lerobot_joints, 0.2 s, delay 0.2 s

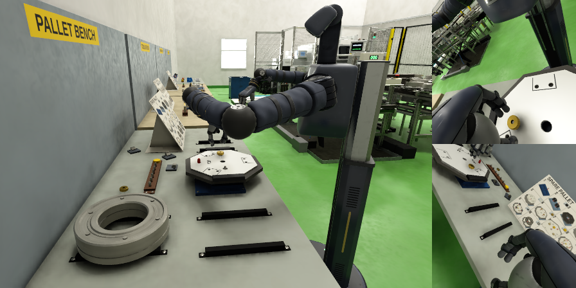R joints 65 84 -59 117 106 -62 -26, 440 -310 170, 0 1 -100, 57 82 0, 34, tips 15 22 124, 24 71 126, 7 71 126, -10 40 66, -21 39 60. L joints 74 56 -72 102 119 -87 -75, 431 203 132, -2 -1 -100, 50 86 -2, 39, tips 15 -20 125, 23 -74 126, 6 -74 126, -10 -40 66, -21 -39 59. Torso joints 694. Base. Camera 81 1141 463, 34 -88 -32, -93 -36 0
{"right_j1.pos": 64.7, "right_j2.pos": 84.3, "right_j3.pos": -59.3, "right_j4.pos": 116.9, "right_j5.pos": 106.0, "right_j6.pos": -62.0, "right_j7.pos": -26.0, "right_grip.pos": 35, "right_thumb_x.pos": 15.2, "right_thumb_y.pos": 22.0, "right_thumb_z.pos": 124.3, "right_index_x.pos": 23.5, "right_index_y.pos": 70.9, "right_index_z.pos": 125.6, "right_middle_x.pos": 6.6, "right_middle_y.pos": 70.9, "right_middle_z.pos": 125.5, "right_ring_x.pos": -10.0, "right_ring_y.pos": 40.3, "right_ring_z.pos": 65.8, "right_little_x.pos": -21.1, "right_little_y.pos": 39.3, "right_little_z.pos": 59.6, "left_j1.pos": 74.2, "left_j2.pos": 56.2, "left_j3.pos": -72.5, "left_j4.pos": 101.9, "left_j5.pos": 119.3, "left_j6.pos": -86.6, "left_j7.pos": -75.3, "left_grip.pos": 41, "left_thumb_x.pos": 15.2, "left_thumb_y.pos": -19.6, "left_thumb_z.pos": 124.7, "left_index_x.pos": 23.4, "left_index_y.pos": -74.1, "left_index_z.pos": 125.8, "left_middle_x.pos": 6.5, "left_middle_y.pos": -73.6, "left_middle_z.pos": 125.8, "left_ring_x.pos": -9.8, "left_ring_y.pos": -40.0, "left_ring_z.pos": 65.6, "left_little_x.pos": -21.4, "left_little_y.pos": -39.3, "left_little_z.pos": 59.4, "t1.pos": 693.9, "forward.pos": 0.0, "left.pos": 0.0, "turn_left.pos": 0.0}

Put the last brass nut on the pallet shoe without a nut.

{"right_j1.pos": 64.7, "right_j2.pos": 84.3, "right_j3.pos": -59.2, "right_j4.pos": 116.9, "right_j5.pos": 106.0, "right_j6.pos": -62.1, "right_j7.pos": -26.0, "right_grip.pos": 35, "right_thumb_x.pos": 15.2, "right_thumb_y.pos": 21.6, "right_thumb_z.pos": 124.6, "right_index_x.pos": 23.5, "right_index_y.pos": 71.0, "right_index_z.pos": 125.7, "right_middle_x.pos": 6.6, "right_middle_y.pos": 70.2, "right_middle_z.pos": 124.8, "right_ring_x.pos": -10.1, "right_ring_y.pos": 40.4, "right_ring_z.pos": 65.4, "right_little_x.pos": -21.5, "right_little_y.pos": 39.2, "right_little_z.pos": 59.1, "left_j1.pos": 75.1, "left_j2.pos": 68.4, "left_j3.pos": -71.6, "left_j4.pos": 108.7, "left_j5.pos": 117.6, "left_j6.pos": -74.8, "left_j7.pos": -57.0, "left_grip.pos": 41, "left_thumb_x.pos": 15.3, "left_thumb_y.pos": -19.4, "left_thumb_z.pos": 124.7, "left_index_x.pos": 23.3, "left_index_y.pos": -74.8, "left_index_z.pos": 125.8, "left_middle_x.pos": 6.5, "left_middle_y.pos": -73.5, "left_middle_z.pos": 125.9, "left_ring_x.pos": -9.8, "left_ring_y.pos": -40.1, "left_ring_z.pos": 65.7, "left_little_x.pos": -21.2, "left_little_y.pos": -39.3, "left_little_z.pos": 59.4, "t1.pos": 693.7, "forward.pos": 0.1, "left.pos": 0.0, "turn_left.pos": 0.0}
